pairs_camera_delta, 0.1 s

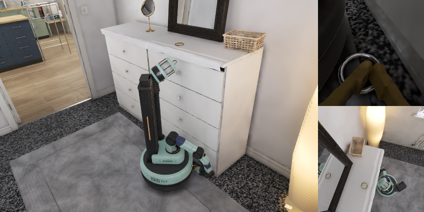R 317 526 1914, -33 4 94, 94 8 33, 0. Camera 1495, -7 -85 -52

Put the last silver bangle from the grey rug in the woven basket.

position x=+13 y=+8 z=-14 rotation rx=-0.7 ry=+5.1 rz=-3.4
